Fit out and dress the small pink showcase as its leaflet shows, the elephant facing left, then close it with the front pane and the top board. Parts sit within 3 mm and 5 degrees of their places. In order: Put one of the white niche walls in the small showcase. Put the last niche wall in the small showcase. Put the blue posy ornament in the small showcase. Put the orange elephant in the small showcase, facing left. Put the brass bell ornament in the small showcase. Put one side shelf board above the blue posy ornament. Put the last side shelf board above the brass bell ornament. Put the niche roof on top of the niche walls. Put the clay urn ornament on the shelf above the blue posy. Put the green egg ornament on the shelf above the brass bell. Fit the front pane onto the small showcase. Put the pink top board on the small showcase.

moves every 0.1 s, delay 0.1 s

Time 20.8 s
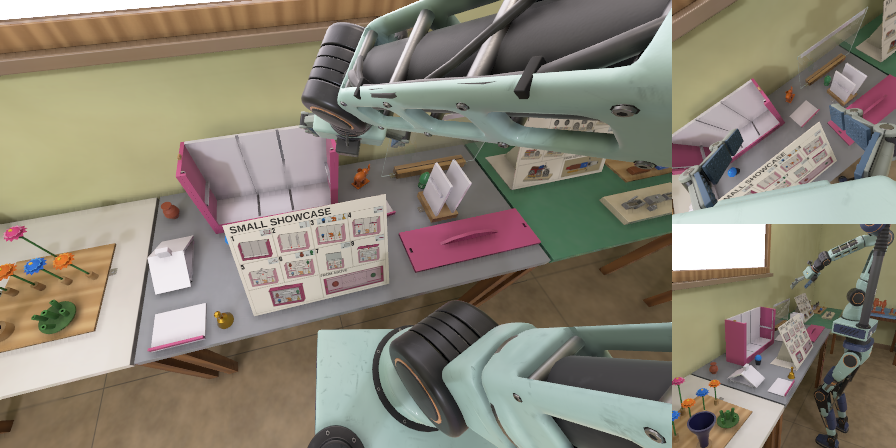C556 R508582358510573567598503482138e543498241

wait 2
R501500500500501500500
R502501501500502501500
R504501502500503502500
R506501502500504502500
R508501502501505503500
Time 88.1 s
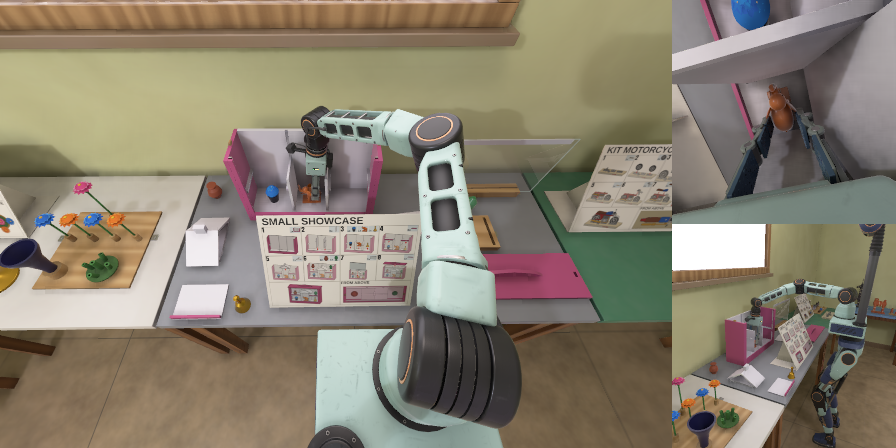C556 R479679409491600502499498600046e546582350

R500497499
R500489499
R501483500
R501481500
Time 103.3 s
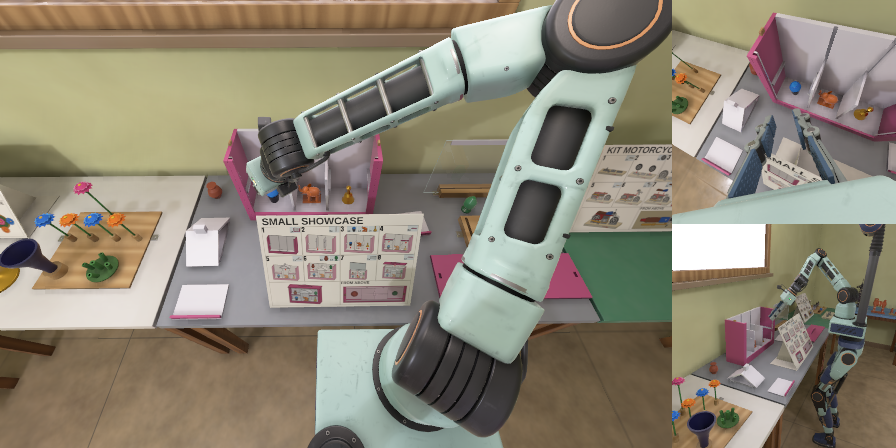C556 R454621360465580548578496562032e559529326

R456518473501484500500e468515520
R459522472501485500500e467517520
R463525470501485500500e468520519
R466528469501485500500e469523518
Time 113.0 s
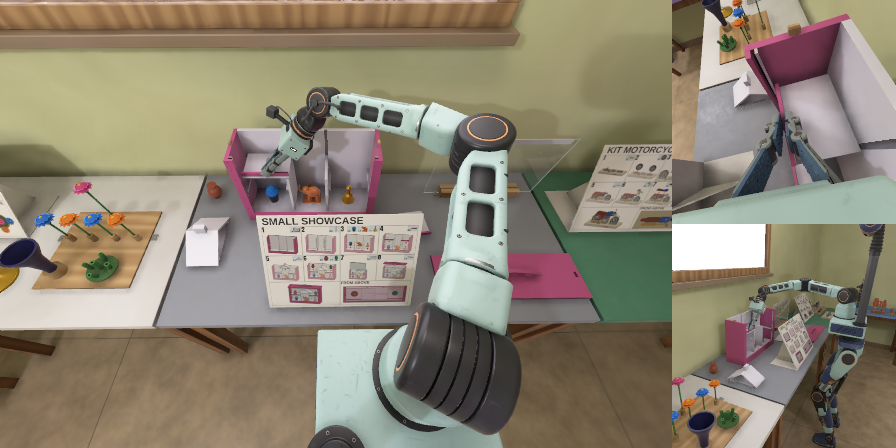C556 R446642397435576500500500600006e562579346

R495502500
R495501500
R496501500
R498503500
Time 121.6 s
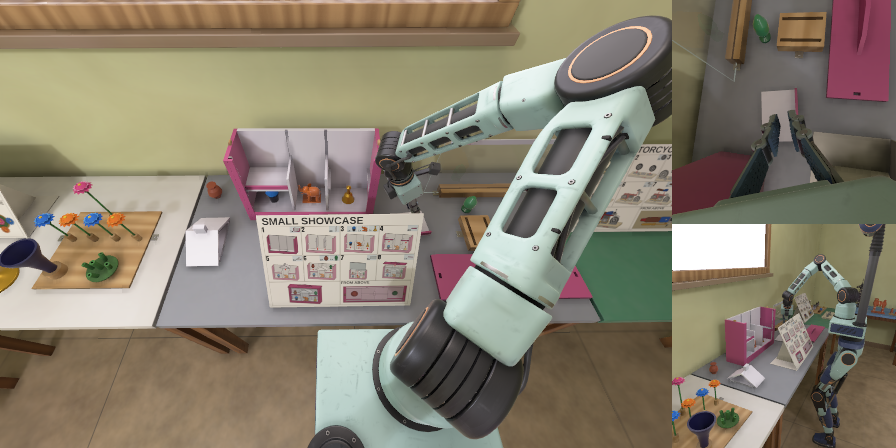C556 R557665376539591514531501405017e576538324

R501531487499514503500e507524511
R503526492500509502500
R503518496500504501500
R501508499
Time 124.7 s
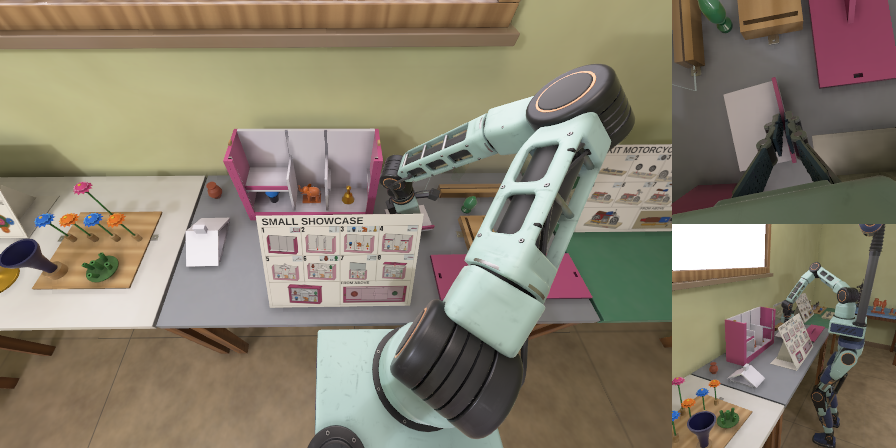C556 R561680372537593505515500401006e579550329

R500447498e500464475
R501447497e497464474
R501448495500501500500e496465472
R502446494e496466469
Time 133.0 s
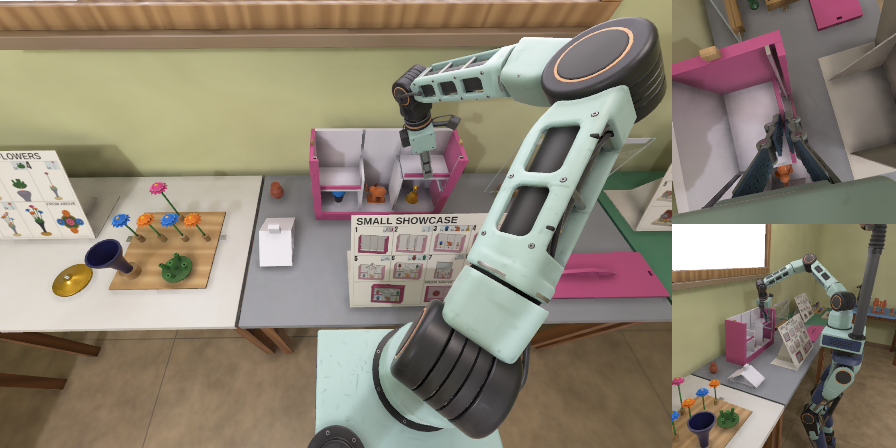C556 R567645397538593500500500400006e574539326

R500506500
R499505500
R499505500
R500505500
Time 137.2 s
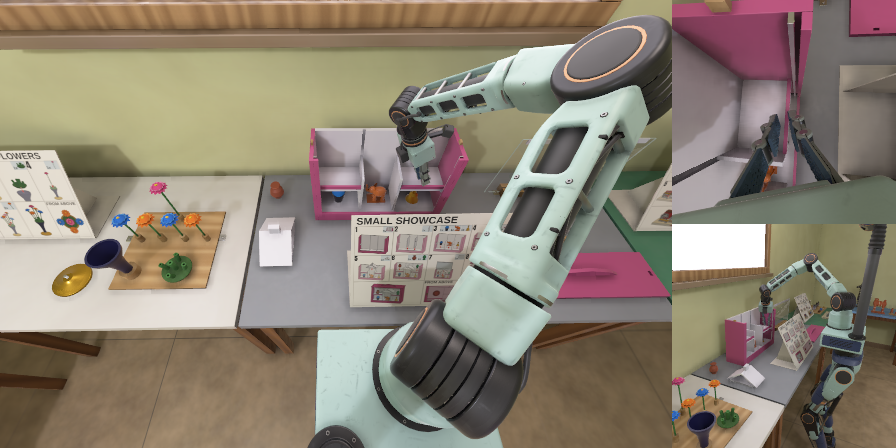C556 R565650397538591515534501406017e575538324

R496495500501481499500
R494494499501482499500
R494494499501482499500
R493493499501482499500
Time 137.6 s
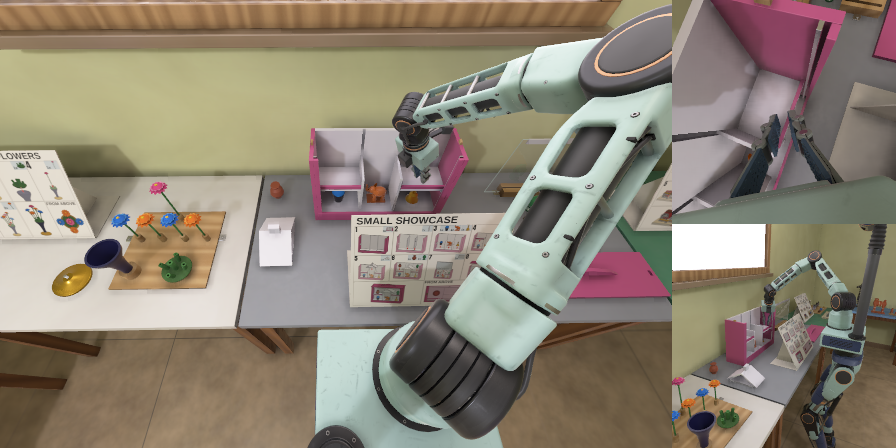C556 R562647397533590528562501422017e578533318

R492492498501482499500
R491490498502482499500
R490490498502482500500e508491483
R489490497502481500500e508491483
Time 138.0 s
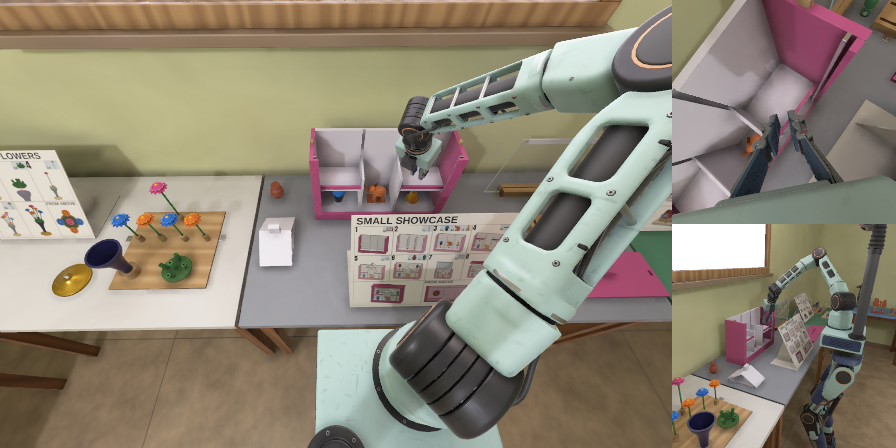C556 R559644396527589538579502439017e579529313

R487489497502481500500e505490483
R485488497503482500500e504490483
R483488496503482500500e504491483
R482487495502482500500
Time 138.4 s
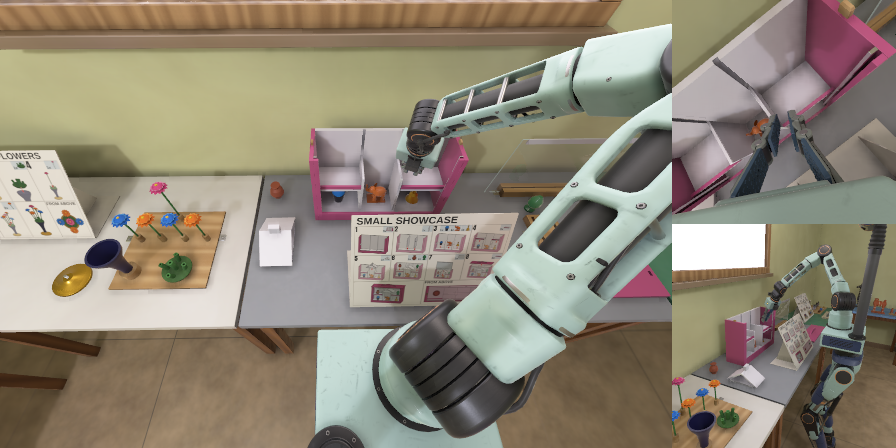C556 R553639395515587547593503464017e581525306

R480486494502482501500
R478486494503481501500
R476487493503481501500
R473489492502482501500e504496488
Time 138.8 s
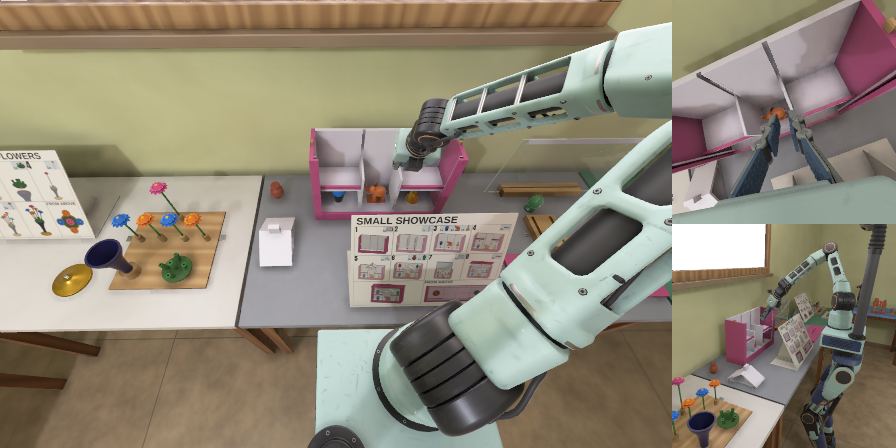C556 R543633392501585553600504492017e582520298

R470491491502482501500e506499490
R469493491502481502500
R466495490502481502500
R462499488502481501500
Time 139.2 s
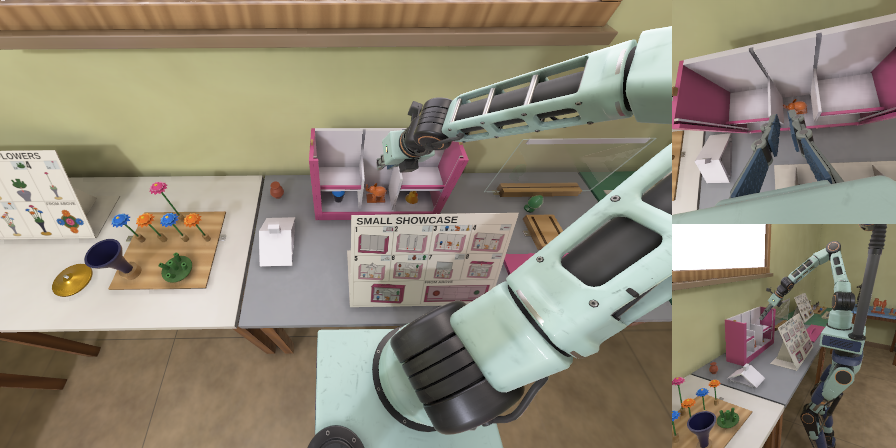C556 R528629387482583553597506524017e584519293

R460503487501482501500e506509507
R459506487501482501500e507513513
R458509487501481501500
R458512487501481501500
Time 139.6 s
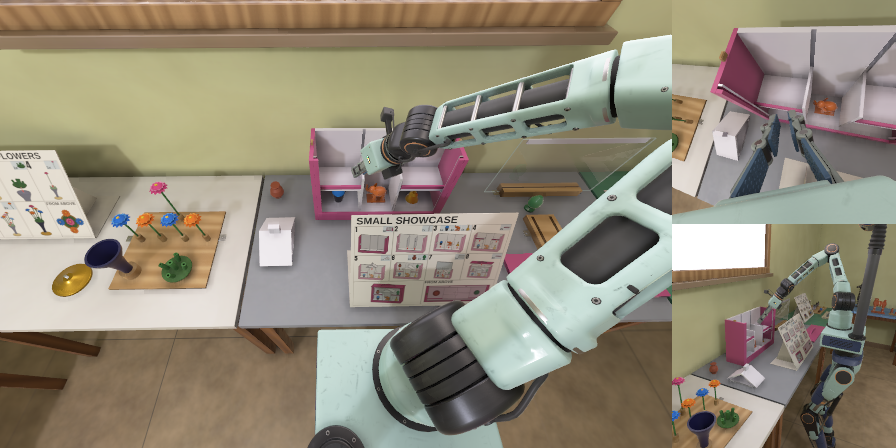C556 R512630382469582549588505547017e585522296

R458515487500481500500
R460517488500481500500
R462518490501481500500e500524529
R463519490501481500500e499527529
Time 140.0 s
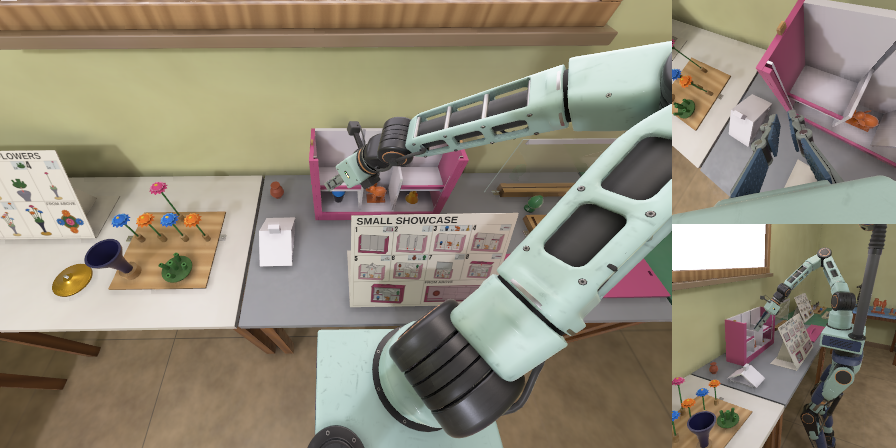C556 R492638376455581537568505573017e585532310

R464520490501481500500e497528529
R466520491501481500500e496531529
R467520492501481500500e496534528
R468520492501482500500e495536527
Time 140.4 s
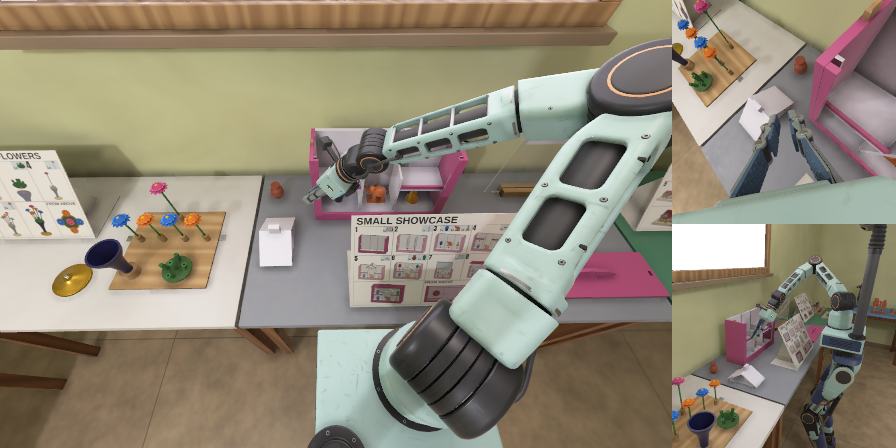C556 R477647372446581524544503590017e583545323

R469520492501482500500
R470520493501481500500
R471520494501482500500
R472520494501483500500
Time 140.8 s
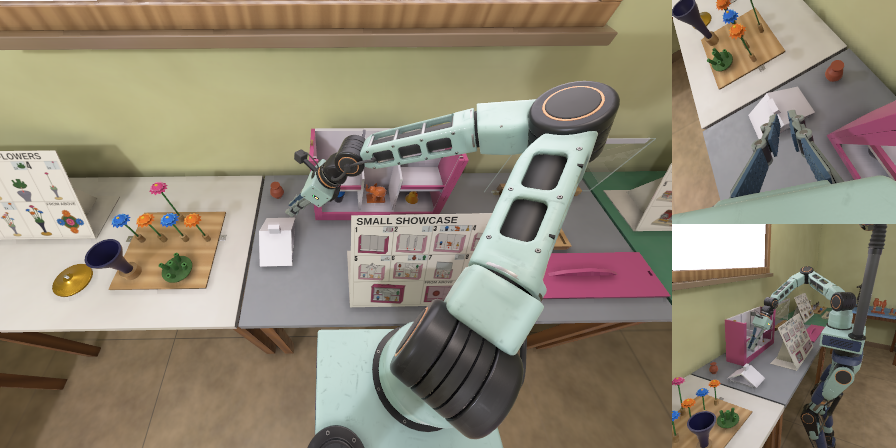C556 R464656369442581509518502598017e579563334

R474519494501483500500
R480515496501487500500
R487510497501492500500
R493505498501496500500
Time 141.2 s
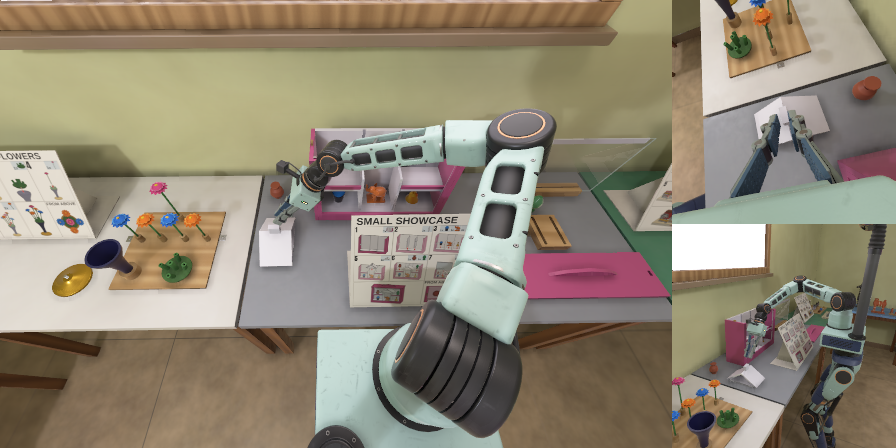C556 R455662367441581499499501600017e574573340

hold
hold
hold
hold
R497509500500500500527
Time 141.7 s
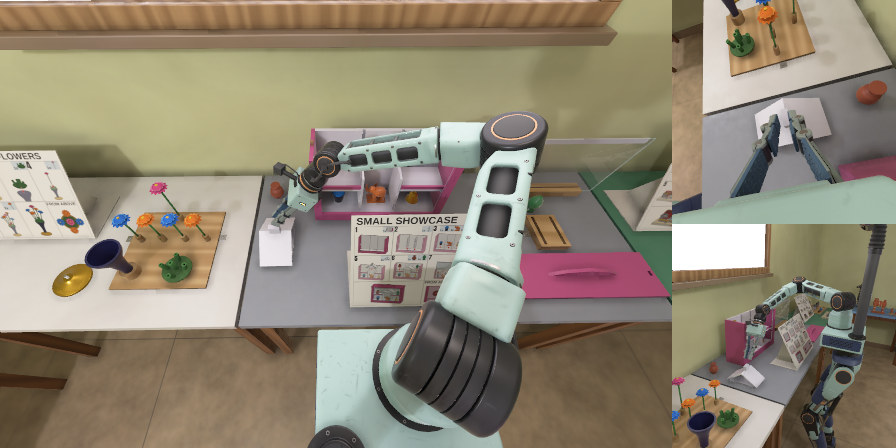C556 R454663367441581498497500600017e573575341

R493518500
R491522500
R492520501501500500500
R493517500
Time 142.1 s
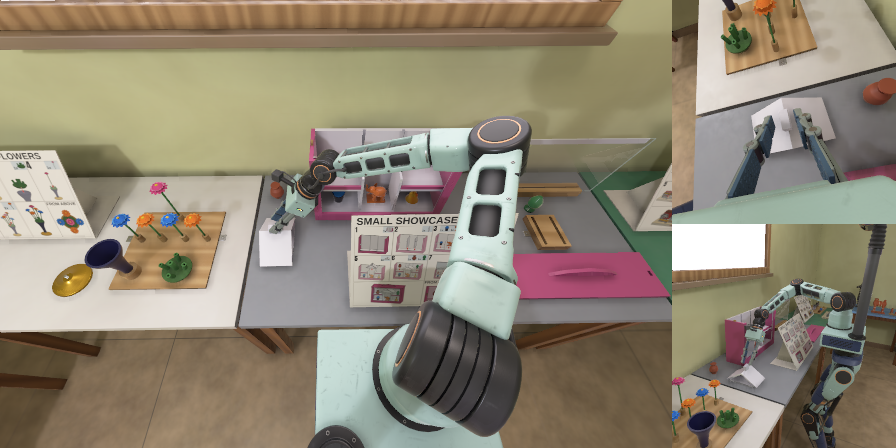C556 R451672367441581498497500600044e568580343

R495514500
R498508500
hold
R500500500
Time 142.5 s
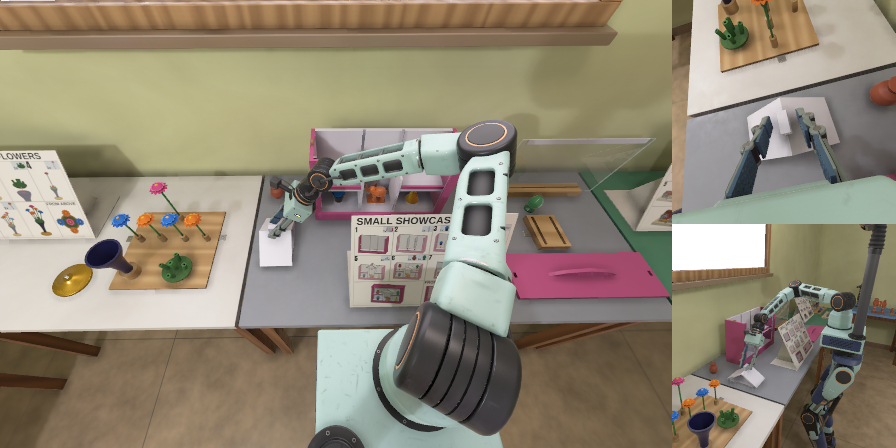C556 R449675367441581499497500600044e566581344

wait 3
R500500500500500500460
R500500500500500500460
R500500500500500500460
R500500500500500500463
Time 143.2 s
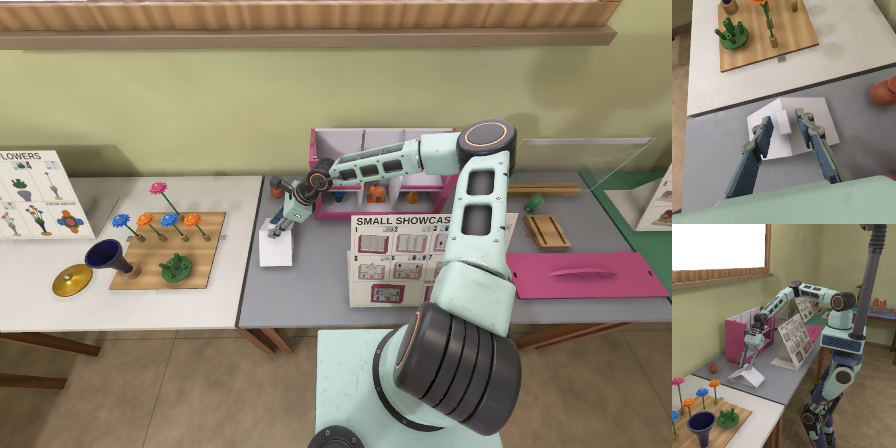C556 R449675367441581499497500600037e566581344

hold
hold
hold
hold
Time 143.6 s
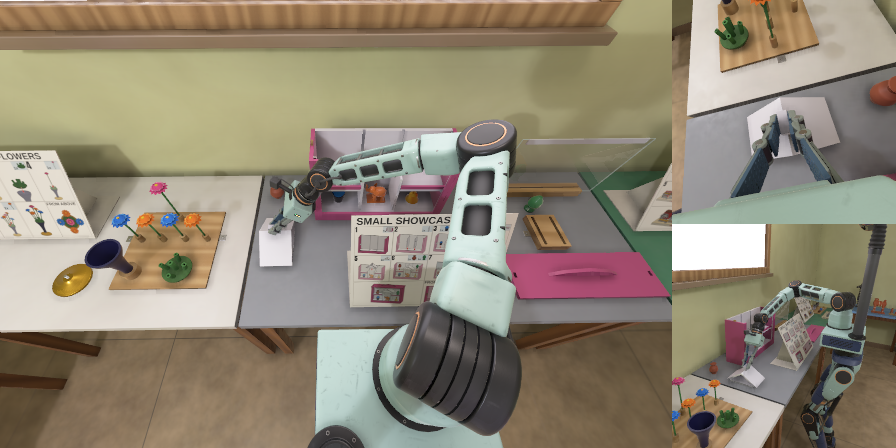C556 R449675367441581499497500600015e566581344

R500496500
R500490500
R500483500
R500479500
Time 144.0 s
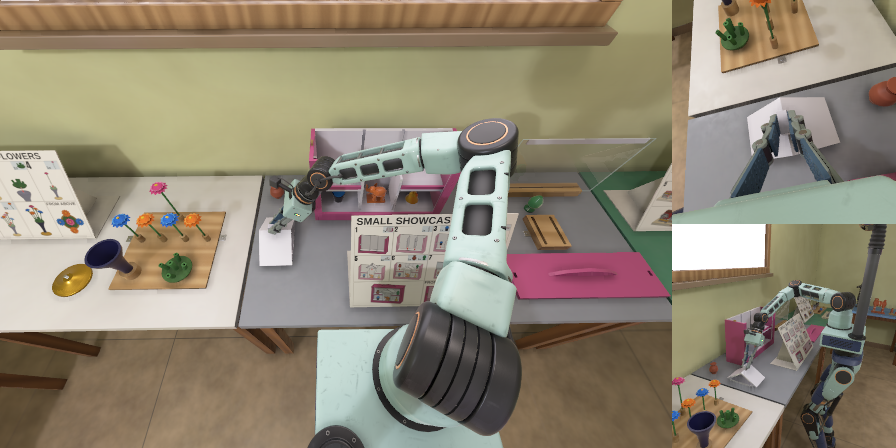C556 R449674367441581498497500600015e567580344

R500479500
R500482500
R500488500
R500495500
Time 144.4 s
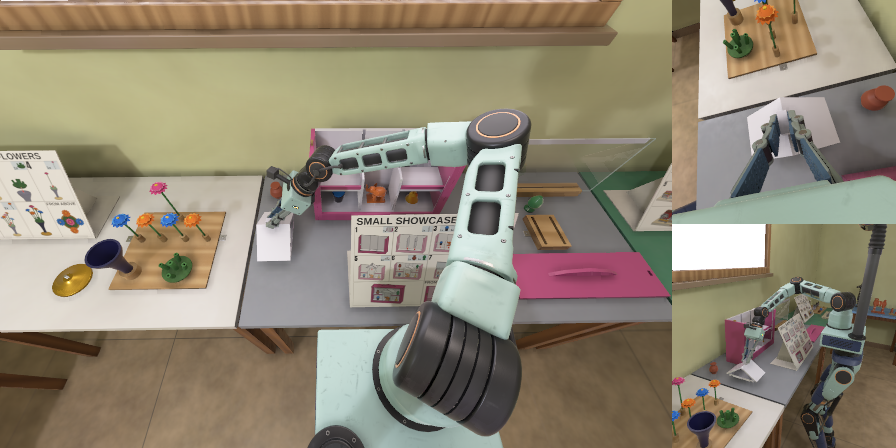C556 R449665367441581499497500600015e568575343

hold
hold
hold
R503488498500503501500
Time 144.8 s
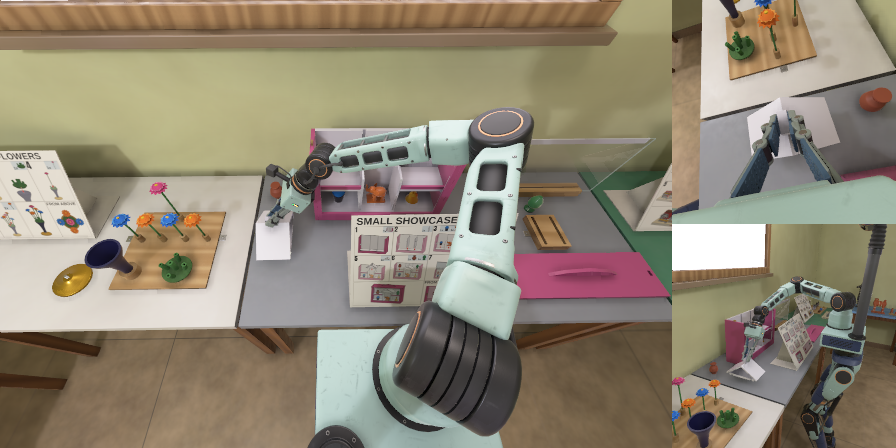C556 R449664367441581499497500600015e568575343

R506476495500506500500e507479493
R510464492500510499500e509461487
R512457489499514500500e506447481
R515451487499517500500e506439473
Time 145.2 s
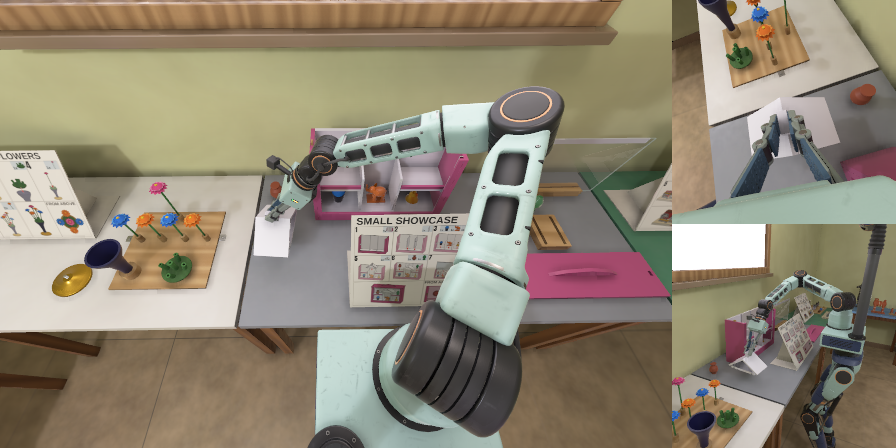C556 R453650364442581507512500599015e572558337

R518449487499517499500e506438466
R520450488499518499500
R521452489498518500500
R523453490498518500500
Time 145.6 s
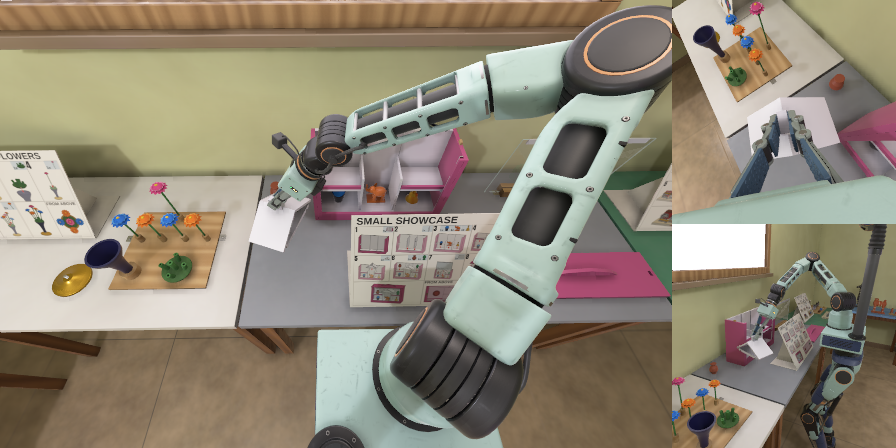C556 R461631359446582520536501593015e573536324

R526454493499518500500
R531457495499519500500
R535461498499518501500e520484451
R541466504499517501500e525496457
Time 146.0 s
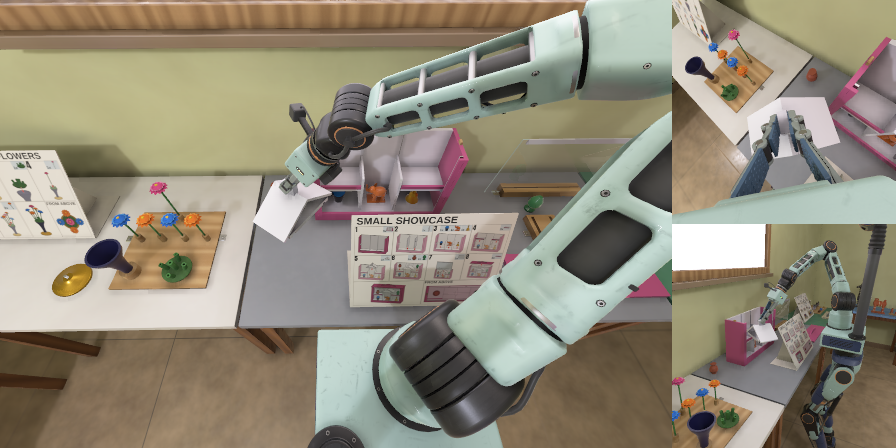C556 R473612356454582533561502579015e578519302

R546472509499517500500e526502461
R548481515499516500500
R549490521500514500500
R550498526500513500500
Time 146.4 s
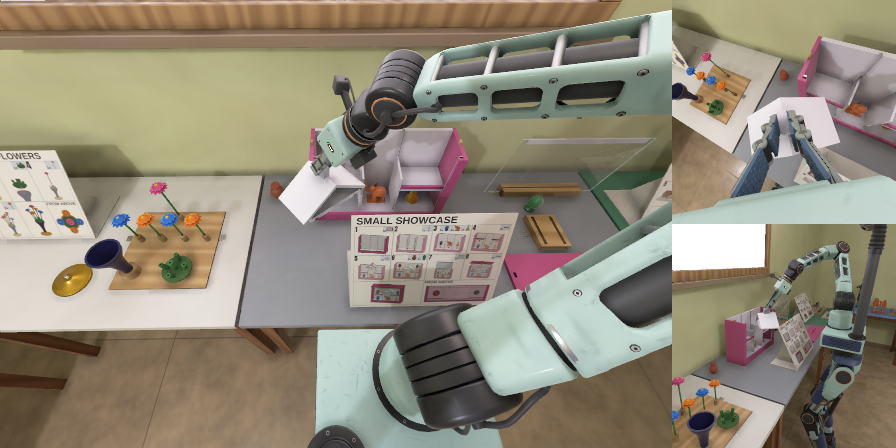C556 R493602360463583542578503562015e588518284

R548504528500513500500
R544510531501513500500
R540514534501514499500
R537517536501515499500
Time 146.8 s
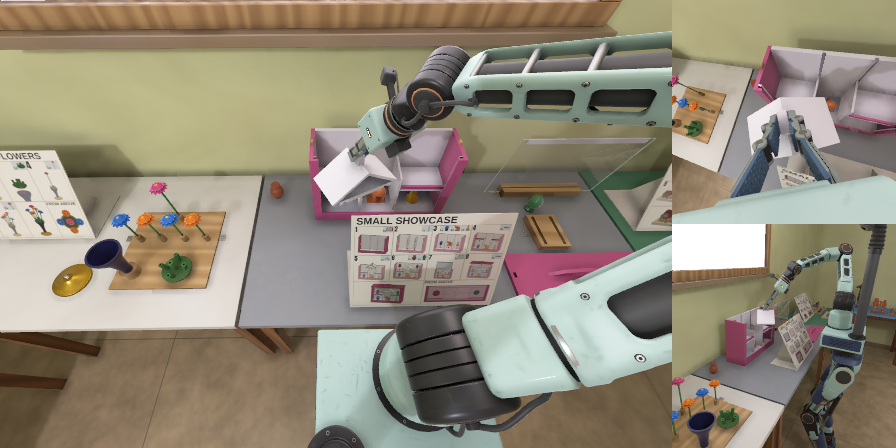C556 R513605373471583549589504546015e592521279

R534520539502515499500
R530522541502516499500
R526523541501518498500
R521523539501518498500
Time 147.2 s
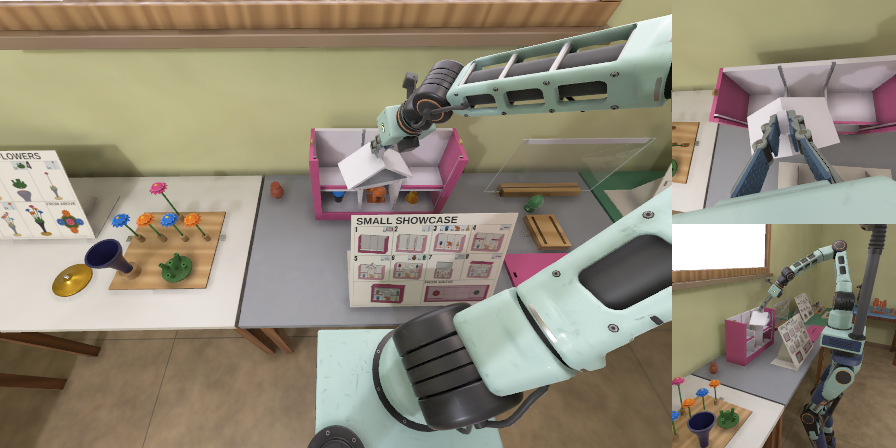C556 R527615390484582555597502524015e585517286

R517521536502516499500e482506536
R512517529502512499500
R507512519501508499500
R503505509
